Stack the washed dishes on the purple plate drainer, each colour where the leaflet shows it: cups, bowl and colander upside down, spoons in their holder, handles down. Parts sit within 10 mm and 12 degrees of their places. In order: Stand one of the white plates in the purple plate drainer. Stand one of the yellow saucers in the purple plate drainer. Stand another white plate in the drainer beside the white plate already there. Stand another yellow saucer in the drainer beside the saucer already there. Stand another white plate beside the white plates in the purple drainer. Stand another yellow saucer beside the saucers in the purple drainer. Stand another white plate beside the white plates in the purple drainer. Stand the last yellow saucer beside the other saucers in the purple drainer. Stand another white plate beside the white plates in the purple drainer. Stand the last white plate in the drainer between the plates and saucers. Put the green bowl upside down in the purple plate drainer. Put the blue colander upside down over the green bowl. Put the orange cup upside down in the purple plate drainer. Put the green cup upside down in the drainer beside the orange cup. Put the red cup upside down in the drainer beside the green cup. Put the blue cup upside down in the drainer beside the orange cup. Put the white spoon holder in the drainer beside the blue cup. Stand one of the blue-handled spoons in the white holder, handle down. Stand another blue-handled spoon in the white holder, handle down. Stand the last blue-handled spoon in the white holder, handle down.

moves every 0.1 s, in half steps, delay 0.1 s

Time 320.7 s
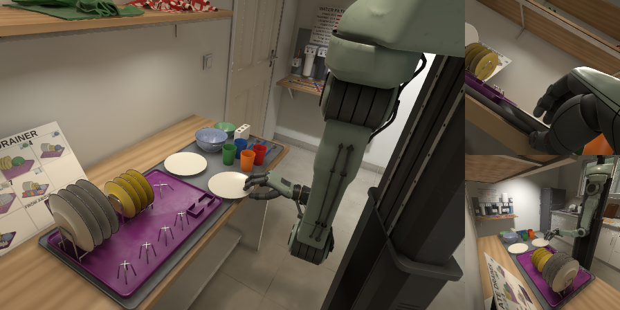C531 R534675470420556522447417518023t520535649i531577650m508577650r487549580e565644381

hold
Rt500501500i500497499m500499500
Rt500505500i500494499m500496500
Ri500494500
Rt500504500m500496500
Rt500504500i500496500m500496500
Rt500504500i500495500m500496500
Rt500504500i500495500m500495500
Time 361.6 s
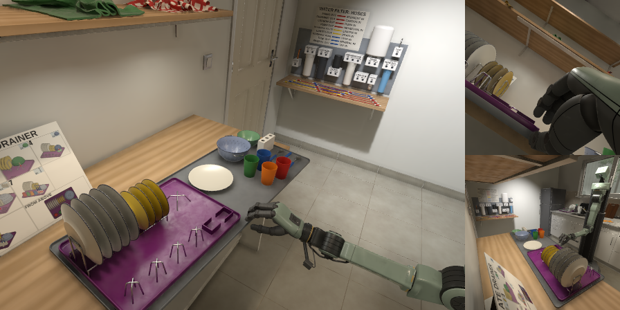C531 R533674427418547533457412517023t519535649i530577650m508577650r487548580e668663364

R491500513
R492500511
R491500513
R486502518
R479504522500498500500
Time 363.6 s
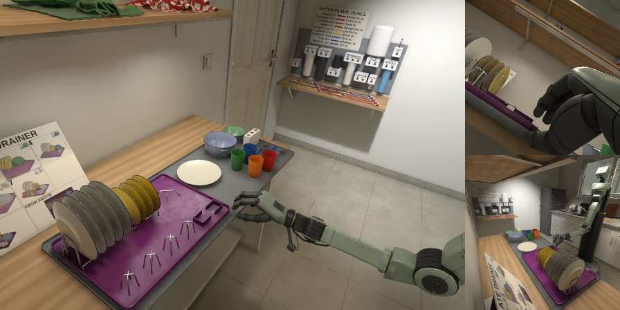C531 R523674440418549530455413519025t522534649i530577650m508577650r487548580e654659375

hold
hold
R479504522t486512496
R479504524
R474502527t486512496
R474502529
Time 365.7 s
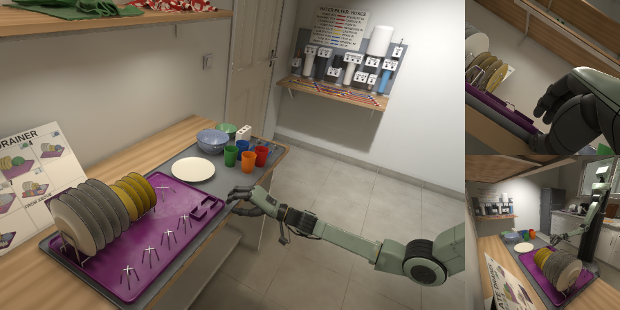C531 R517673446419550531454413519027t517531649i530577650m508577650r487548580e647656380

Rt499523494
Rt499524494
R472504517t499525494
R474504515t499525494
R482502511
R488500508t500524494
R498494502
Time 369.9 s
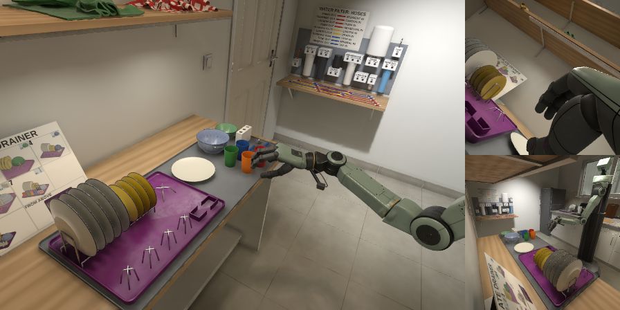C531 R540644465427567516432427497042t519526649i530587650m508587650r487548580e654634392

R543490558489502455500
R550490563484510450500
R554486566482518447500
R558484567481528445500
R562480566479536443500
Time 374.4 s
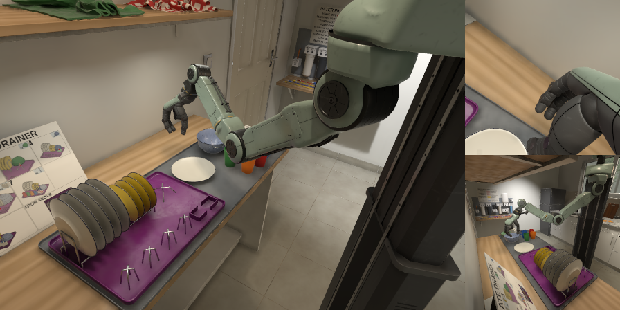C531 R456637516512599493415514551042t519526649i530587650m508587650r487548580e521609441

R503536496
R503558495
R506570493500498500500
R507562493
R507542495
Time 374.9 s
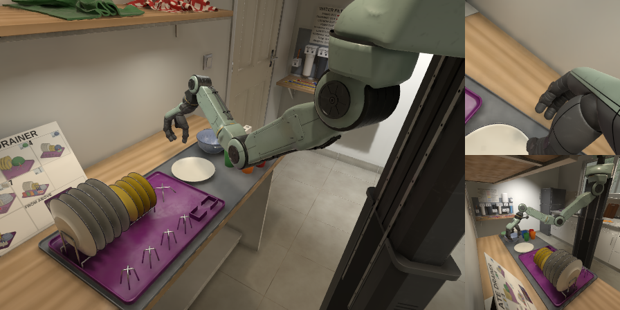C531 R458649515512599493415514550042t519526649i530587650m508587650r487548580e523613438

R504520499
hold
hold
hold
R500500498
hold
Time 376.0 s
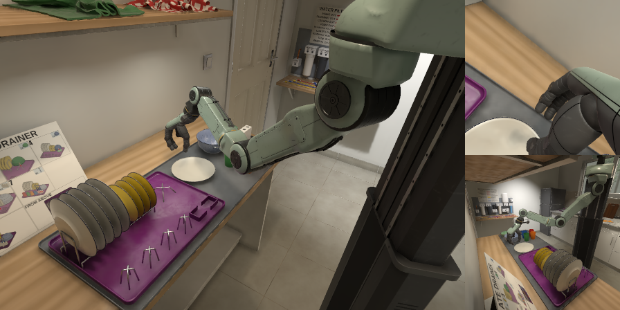C531 R458658514513599492415515550042t519526649i530587650m508587650r487548580e524615436

R498554500498500498500
R500546500
R500534500
R505522497
R507514495
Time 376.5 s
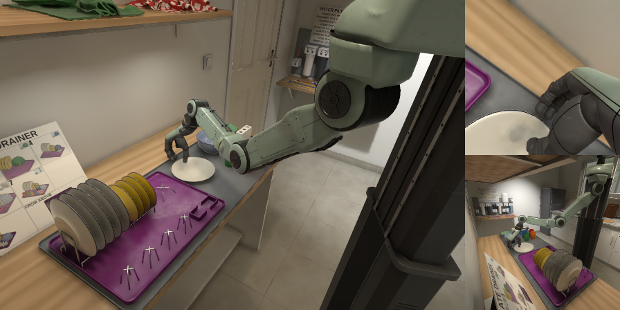C531 R458672514515598491415517550042t519526649i530587650m508587650r487548580e524615436

R512508492
R517502489
R523500486
R525500487
R527502485m500499499
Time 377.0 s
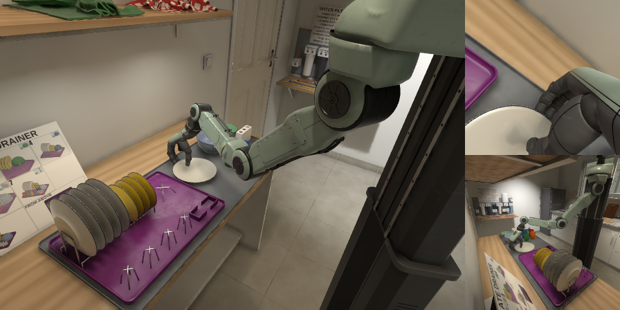C531 R462674512514599492415517550043t519526649i531587650m508587650r487548580e527619433

R527500485
R527500485
R525500487i500499500
R521500488
R514500491
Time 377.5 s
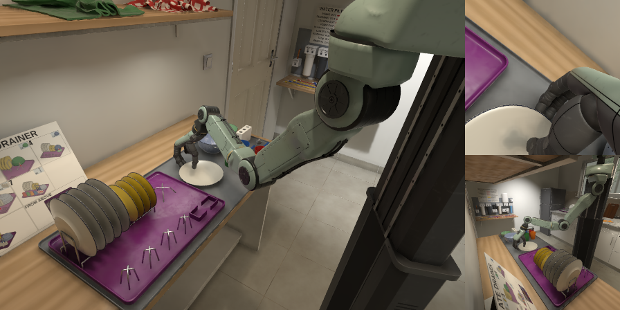C531 R469674508514599492415516550043t519526649i531587650m508587649r487548580e532624428

R509502496
hold
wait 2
R500498500
hold
R498498500
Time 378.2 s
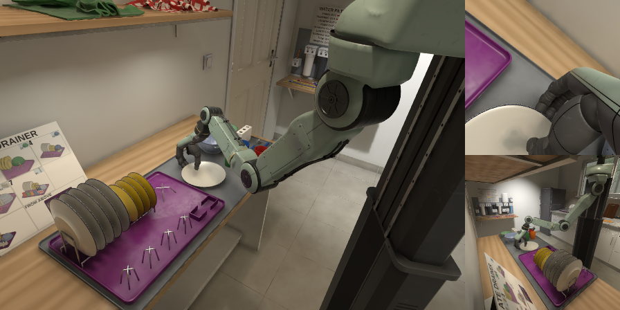C531 R471674507515599491415517550042t519526649i531587650m508587649r487548580e533625427

hold
R500498500
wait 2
R509500496
R520500490
R535500480498500498500
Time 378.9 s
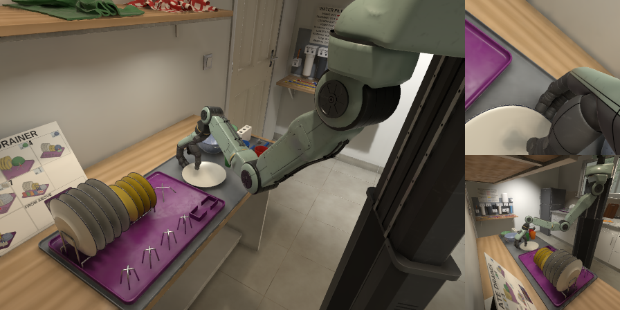C531 R472674506515599492415517550042t519526649i531587650m508587649r487548580e534626427

R549500471
R555500468m500500501
R560502465
R560502467498500498500
R555500468497500495500
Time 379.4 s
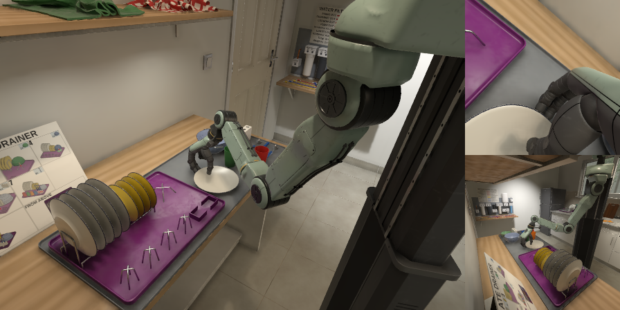C531 R487674498515598491415517550043t519526649i531587650m508587650r487548580e541632418

R548500473
R540502475497498495500
R535502480497500495500
R530500484497500495500
R528500483497500495500
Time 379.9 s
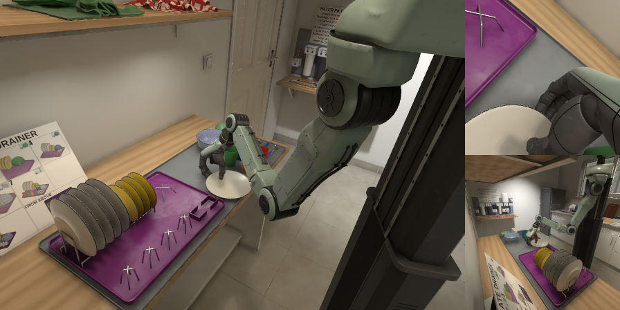C531 R499674491518598490416521550043t519526649i531587650m508587650r487548580e548637411

R528500483497500495500
R521500488m500500499
R514500493
R505498497m500499499
R496492501i500498500
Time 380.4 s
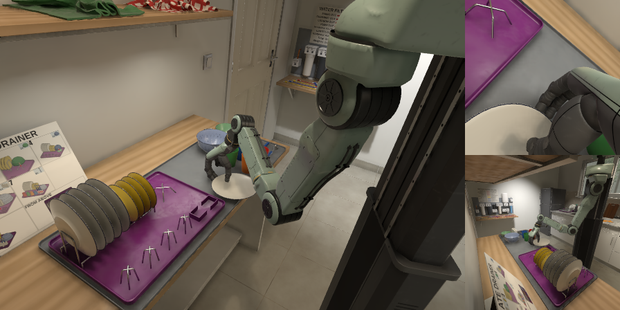C531 R504674488521597488416524549044t519526649i531589650m508589650r487548580e550638408

R489478506501500504500i500497500
R491462506504500509500m500498500
R508450500506498511500
R531450488505496515500i500501500m500500501
R564462474506494522500m500501500
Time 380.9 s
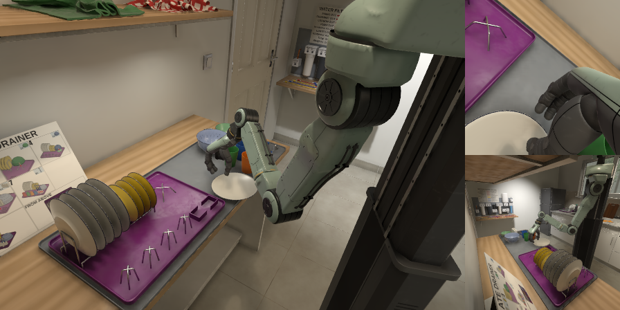C531 R504665489514599492414516549041t519526649i531586650m508586650r487548580e550638409

R593476462505490524500
R602486458506490522500
R599492457506494520500
R594494458509496518500
R590494459509498516500
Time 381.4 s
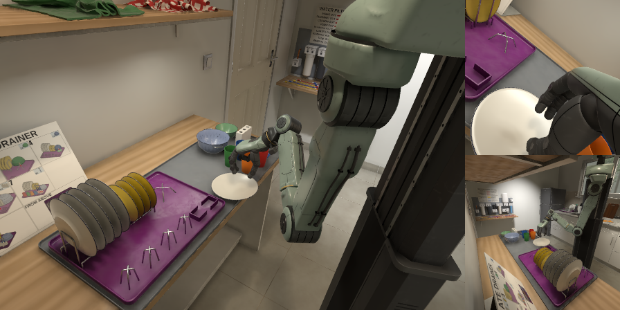C531 R528659478493600500410493543043t519525649i531587650m508587650r487548580e561642395

R583494462509500514500
R568496469508500510500
R545498479507502507500
R522500490
R507502497
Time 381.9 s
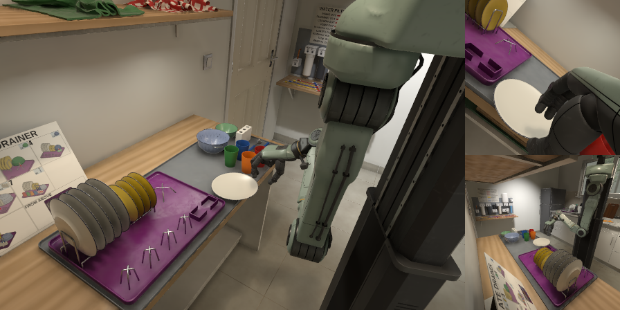C531 R545657470481598509412478542043t519525649i531587650m508587650r487548580e564644382

hold
hold
hold
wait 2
R500502500
hold
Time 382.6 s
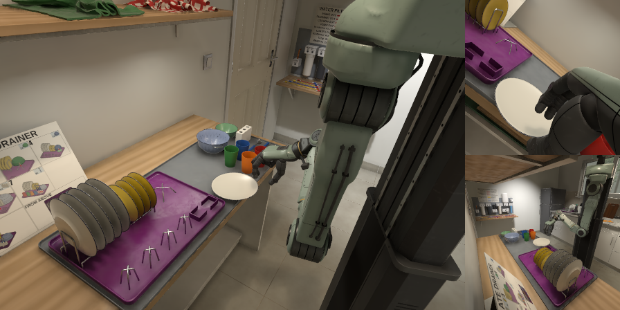C531 R546657470481598509412479542043t519525649i531587650m508587650r487548580e564644382

hold
hold
R502506500502498509500t500504500i500496500m500497500
R502514498506494520500t500505500i500495500m500493500
R506524499512492533500t500505500i500494500m500495500
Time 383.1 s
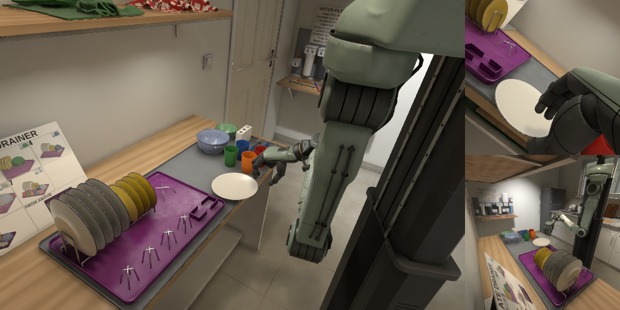C531 R546659470476597510412475540039t519527649i531585650m508585650r487548580e564644381

R508532502514490544500t500504500i500494500m500495500
R508534502515490548500t500504500i500495500m500496500
R507532504515490548500t500504500
R505532503515492546500t500506499i500497499m500497499r500500499
R503530505516494542500t500501500i500499500m500499500r499500500
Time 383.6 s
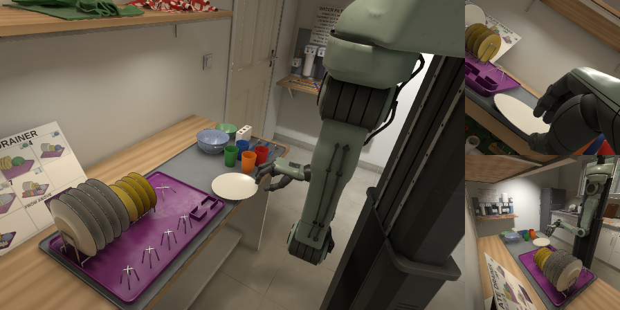C531 R546666471437576518429435526025t519534649i531577650m508578650r487548580e565644381

R499528504513496535500i500501500m500501500r499500500
R491526504507496524500t500499500i500501500m500500501r500500501
R483524505503498513500r501500500
R480518506
R480514506
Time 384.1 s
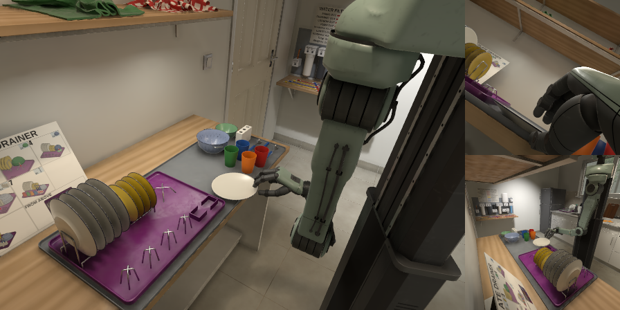C531 R543673472420555522447417517023t519535648i531577650m508577650r487548580e568643386

R485510503
R492506500
hold
R500500500
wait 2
Rt500501500i500499500m500497499
Rt500504500i500496500m500494499
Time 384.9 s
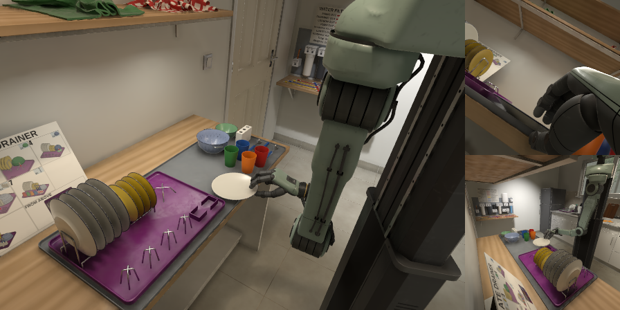C531 R540674473420556522447417517023t519535648i531577650m508577650r487548580e567643386

Rm500495500
Ri500496500m500496500
Rt500503500i500496500m500496500
Rt500503500i500496500m500495500
Rt500503500i500496500m500495500
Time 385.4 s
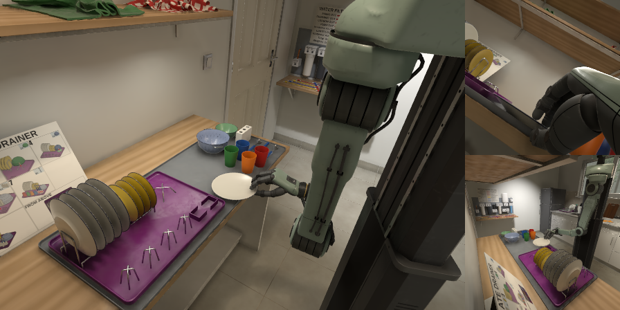C531 R540674473420556522447417517012t520540648i531571650m508570650r487548580e567643386

Rt500503500i500496500m500495500
Rt500503500i500496500m500495500
Rt500504500i500495500m499500500
Rt500504500i500495500m500501500
Rt499500500i500497500m500498499
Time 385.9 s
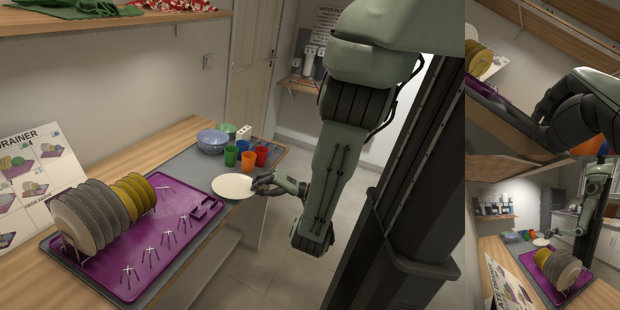C531 R540674473420556522447417517002t520544649i531565650m508565650r487548580e567643386

Rt501510496i498495497m500492497r500500498
Rt502521492i497490495m499488494r500500496
R500498500t503528488i497487494m498487493
R500488500501500504500t503526489i498488495r500500496
R500472500504500509500m499487494r500500497
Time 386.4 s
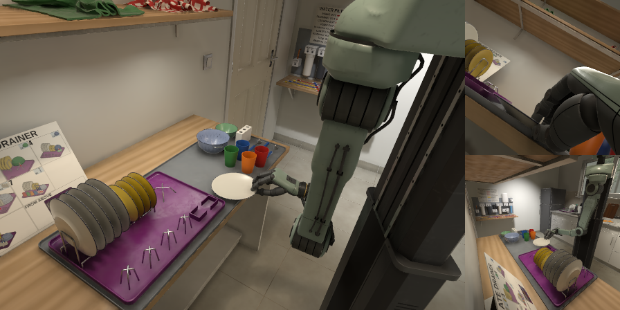C531 R540674473420556522447417517000t519546648i530563649m507563649r487548576e567643386

R502454500505500515500i497489495r500500497
R502440500506500520500r500500497
R502430500507498524500r500501497
R498426498507496524500
R488426498503492517500i497487494m498487492r500501497
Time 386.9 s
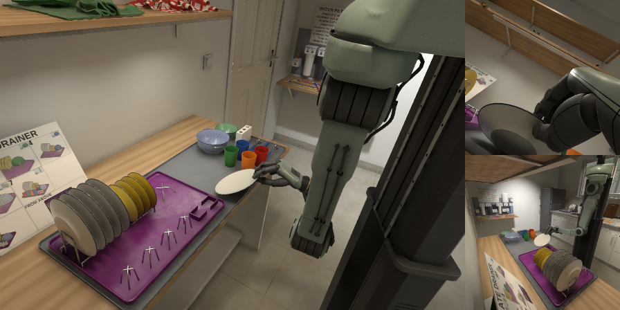C531 R540658473411540524462408512000t520548647i530564649m508563650r487549571e567643386

R470426496492482509500
R443426490481470492500
R423430486472464478500t503522491i497486494m500485492r499502499
R413432484466464467500
R410434482465468460500
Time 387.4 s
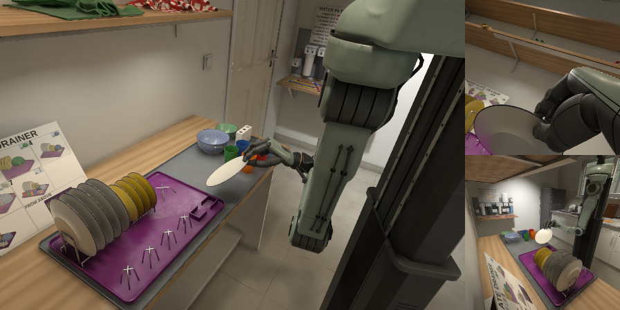C531 R526638469413549495451414517000t519548647i530565649m508564650r486551568e566643389

R410434482466478456500
R410436482467488452500
R412438480470500455500
R412438480474512458500
R414438481475520462500
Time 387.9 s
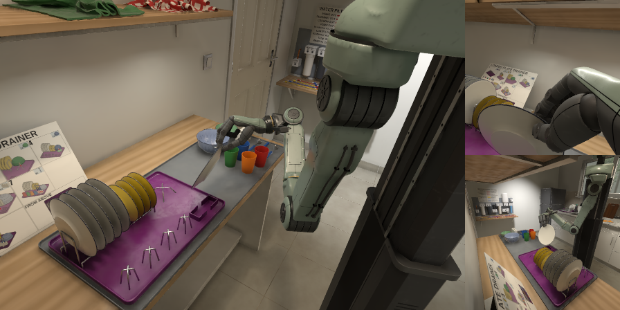C531 R502622463443574465418452531000t520548647i530565650m509563650r486551568e562640403

R414440481476530469500
R414442481477538473500
R417444477478544479500
R419448475478550485500
R424456472479550492500
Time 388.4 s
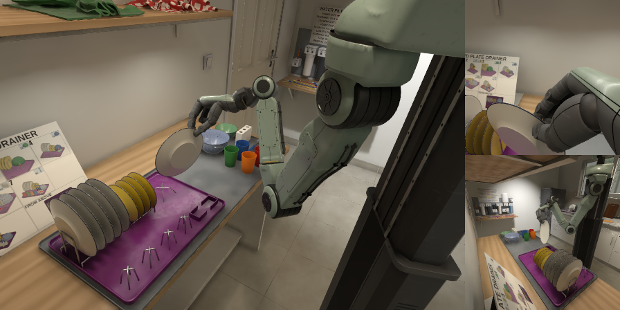C531 R478606457453580463425486565000t520548647i530565650m509562650r486551568e550636413

R430464472480550498500
R435470470482550500500
R439476467483548503500
R446484465484546507500
R451488461486544509500
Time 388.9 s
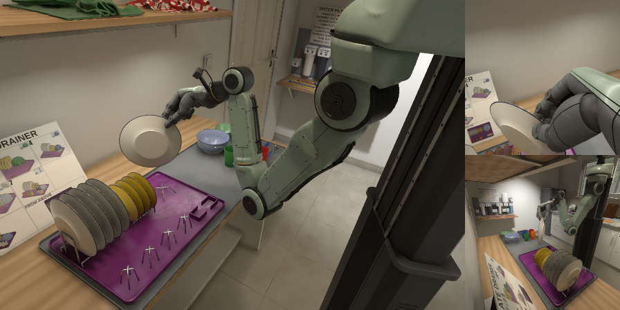C531 R459598449439575475464502593000t520548647i530565650m509562649r486551568e535634409

R457492459488542510500
R464498456489540512500
R468502455491540513500
R473506450493538513500
R481512445497534514500
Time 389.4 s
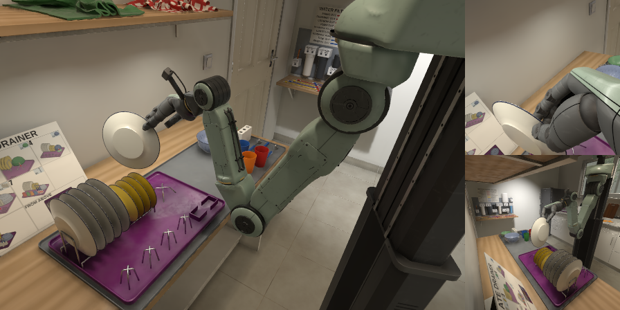C531 R447596438425566495503511599000t520547647i530565649m509561649r486551568e527636395

R485514442499532514500
R490516439502530513500
R495520434505526513500
R500522429508524512500
R503520433508520512500
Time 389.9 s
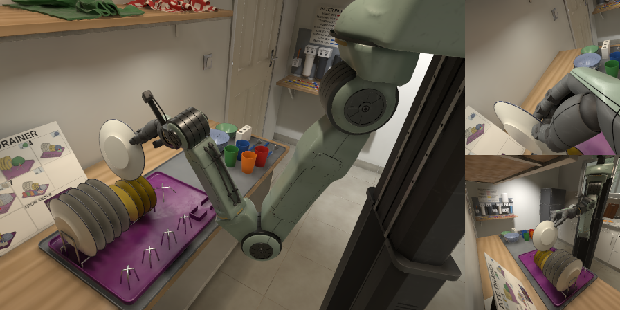C531 R444601422419555519530511595000t520547647i530565649m509561649r486551568e532639379

R502518447508512510500
R500512467505506505500t501523490m498488493r500500499
R500506488502502502500
hold
hold
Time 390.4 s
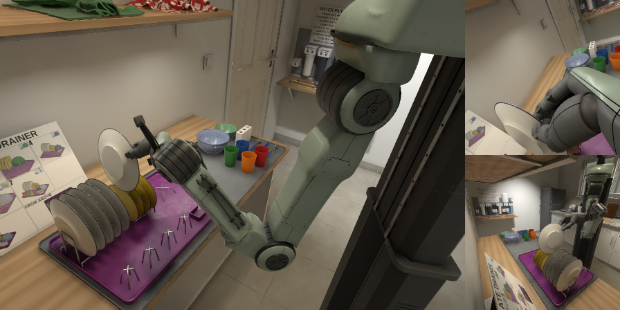C531 R444604412418549530538508592000t520547647i529564649m510561649r486551567e539641373

hold
R500494498
R499492496
R495488493
R495486493
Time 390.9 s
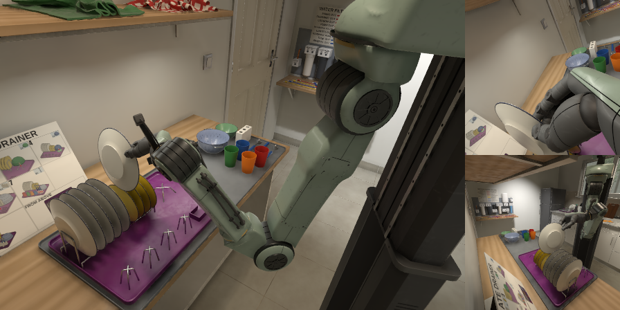C531 R444603411418550529538508592000t520547647i529564649m510561649r486551567e538641373

R497488493
R497490493
hold
hold
hold
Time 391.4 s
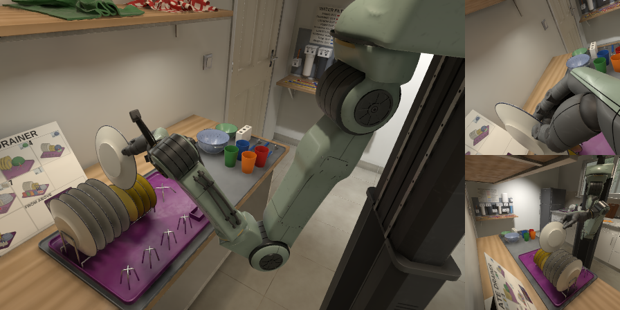C531 R443601410418550529538508592000t520547647i529564649m510561649r486551567e534640372

R496500497504498501500
R493500494506494499500
R489502492508490500500
R486508489511488498500
R486520489511488498500
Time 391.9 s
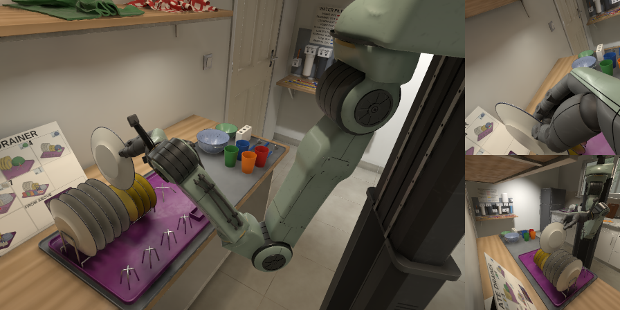C531 R441601408417549527533503594000t520547647i529564649m510561649r486551567e536640372

R488530489508490500500
R494538491
R499542494
R500536498i498487495
R500528500
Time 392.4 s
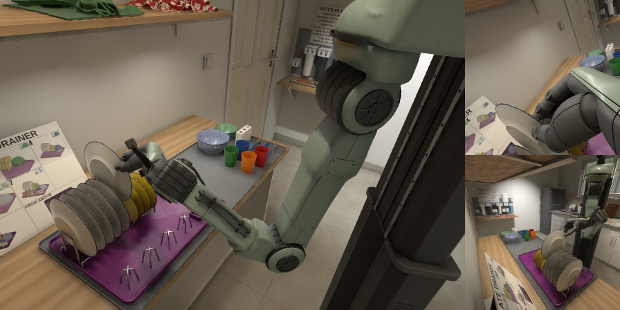C531 R439611406416549525527498596000t520547647i529564649m510561649r486551567e545642373

R500524500
R502524500
R502526502
R503532505
R503540505
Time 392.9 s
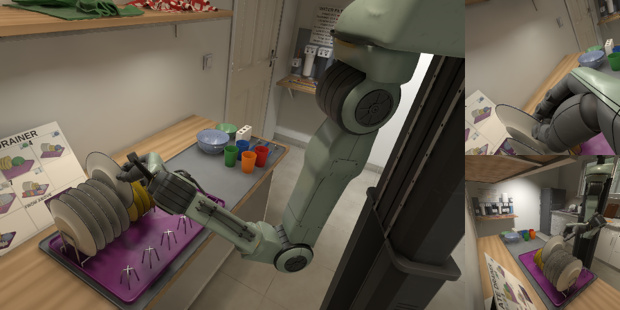C531 R439619406416549525527498596000t520547647i530564650m510561649r486551567e550643374

R503546505
R504548503
R504550503
R504546503
R502538500
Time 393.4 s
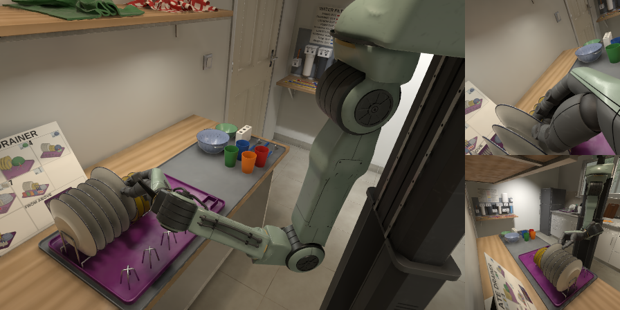C531 R439632407416549525527498596000t520547647i530564650m510561648r486551567e558644375

R502526500
R500512500
R500504500
hold
hold
hold
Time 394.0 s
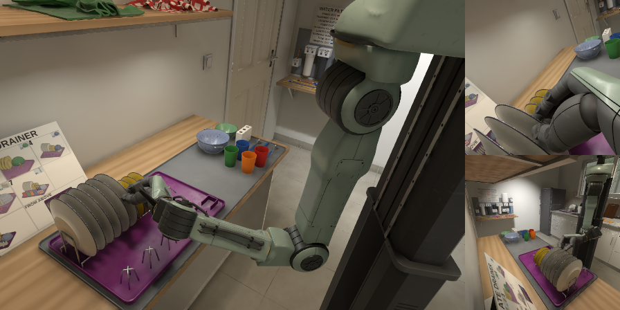C531 R439637408416549525527498596000t520547647i530564650m510561649r486551567e561644376

Rt500512496i499494498m498494497
Rt501500500i500499500m500499500
Rt500499500i500501500m500501500
hold
Rt500500499i500501499m500501499
Ri500501500m500501500
Rt500496500i500506500m501505500r500500501
Rt499493500i500507500m500510500r500498506
